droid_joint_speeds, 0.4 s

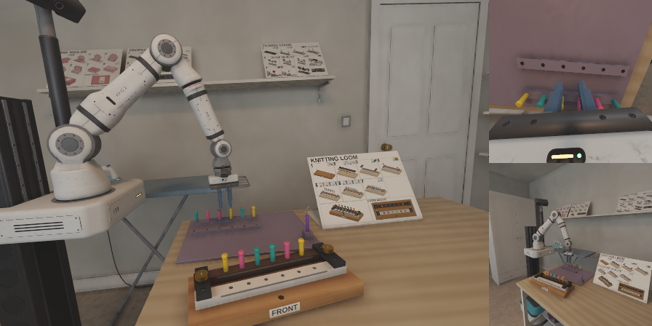R joints -20 41 119 -1 20 99, 486 157 113, 1 -1 -100, -98 -22 -1, 25. Torso joints 604. Base. Camera 550 -695 406, 3 99 -15, 100 -3 -6

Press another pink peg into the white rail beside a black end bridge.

[-0.39, 0.12, -0.04, 0.00, -0.08, 0.39, 0.77, 0.000, 0.000, 0.000, 0.000]
